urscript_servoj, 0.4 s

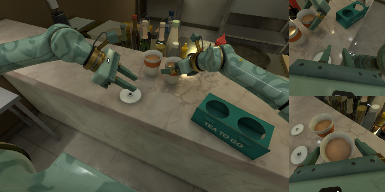R joints 79 8 -81 65 -114 44 -16, 611 112 91, 40 68 -61, 86 -50 1, 110. L joints 52 77 -48 132 -100 59 -39, 392 199 147, 33 -66 -68, -93 -36 -11, 36. Torso joints 431. Base. Head 24 49. Camera 109 32 457, 60 26 -76, 40 -91 0
servoj([1.3716, 0.1329, -1.4210, 1.1405, -1.9878, 0.7600, -0.2845]) # right
rq_move(1) # right
servoj([0.9027, 1.3474, -0.8356, 2.3085, -1.7493, 1.0258, -0.6830]) # left
rq_move(171) # left
set_torso([0.431])
set_base([0.000, 0.000, 0.0000])
set_head([0.4163, 0.8567])

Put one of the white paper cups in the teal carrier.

servoj([1.3606, 0.0876, -1.4178, 1.0693, -1.9707, 0.7429, -0.3196]) # right
servoj([0.9022, 1.3476, -0.8355, 2.3083, -1.7481, 1.0249, -0.6837]) # left
set_base([0.000, 0.000, -0.0001])
